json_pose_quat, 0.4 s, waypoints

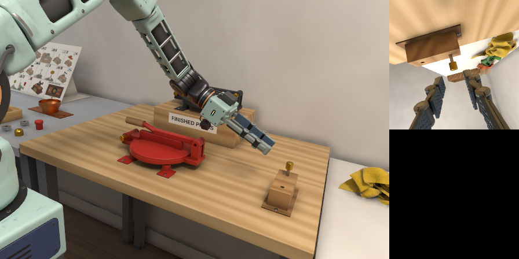R 612 -244 123, 3 -89 -45, 100 2 1, 36. Base. Camera -116 -390 406, 84 41 -34, 46 -88 9
{"arm": {"position": [0.612, -0.244, 0.123], "rotation": [0.380, 0.596, 0.607, -0.365], "gripper": 0.036}, "base": [0.000, 0.000, 0.000]}

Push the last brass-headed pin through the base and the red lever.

{"arm": {"position": [0.615, -0.308, 0.090], "rotation": [0.386, 0.589, 0.600, -0.379]}}
